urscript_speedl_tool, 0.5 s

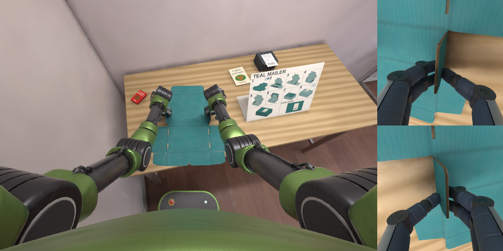R 127 915 519, -26 96 9, -97 -26 -5, 0, tips 0 -7 145, 12 9 146, -12 9 146. L -133 915 512, 25 96 11, -97 25 0, 0, tips 0 8 144, 12 -7 146, -12 -7 146. Base. Head 0 64. Camera 1747, 0 90 44, 100 0 0

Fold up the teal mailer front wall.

speedl(in_tool([0.012, -0.010, -0.003, 0.00, -0.01, 0.04]), a=5) # right
rq_move(255) # right
set_thumb([0.000, -0.010, 0.005]) # right
set_index([0.000, 0.008, 0.003]) # right
set_middle([0.000, 0.007, 0.001]) # right
speedl(in_tool([0.002, -0.010, 0.002, 0.00, 0.01, 0.03]), a=5) # left
rq_move(254) # left
set_thumb([0.000, 0.010, 0.004]) # left
set_index([0.000, -0.005, 0.003]) # left
set_middle([0.000, -0.008, 0.003]) # left
set_base([0.000, 0.000, 0.000])
set_head([0.00, 0.00])
